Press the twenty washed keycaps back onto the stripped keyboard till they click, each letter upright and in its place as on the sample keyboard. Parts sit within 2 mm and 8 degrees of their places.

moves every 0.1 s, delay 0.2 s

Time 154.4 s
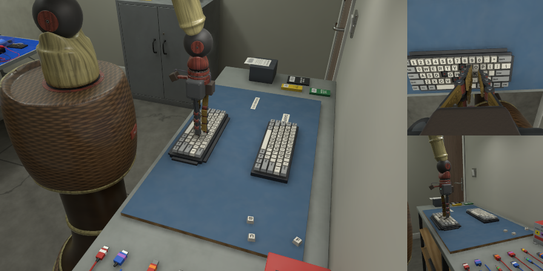C534 R491643477500600499467499406014e453476479

hold
hold
hold
hold
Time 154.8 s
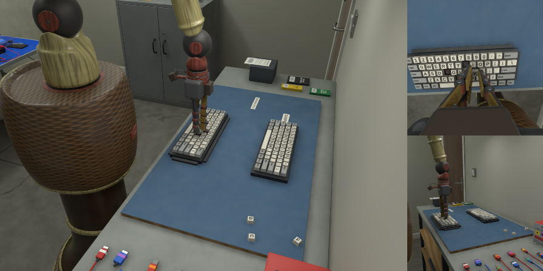C534 R491644477500600500466500406014e453477479

hold
hold
R499501499
R499504499
R499505499
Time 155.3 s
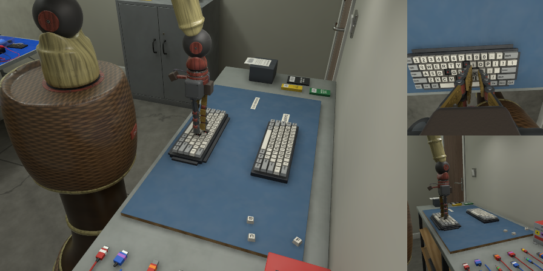C534 R491644477500600500467500406014e453477479

R499503499500500500510
R498501499500500500508
R498500499
hold
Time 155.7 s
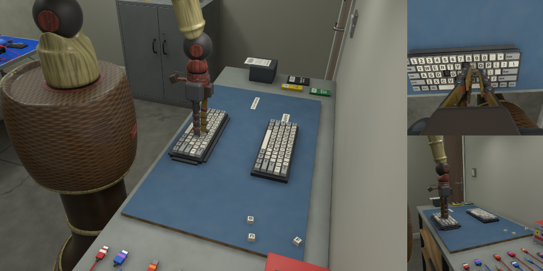C534 R491646477500600500467500406014e455478479

hold
hold
hold
hold
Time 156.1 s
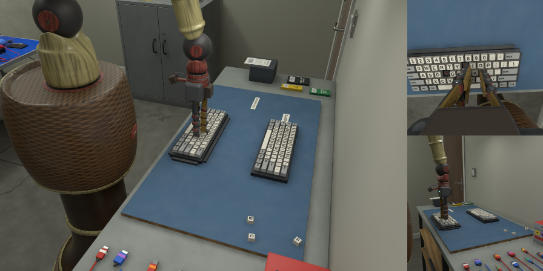C534 R491646477500600500467500406022e455478479

R499497500
R499495499500500500478
R499495499
hold
hold
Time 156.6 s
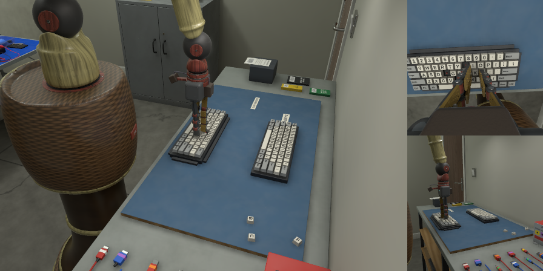C534 R491645477500600499467500406012e454478479

hold
hold
R499499499
R499502499
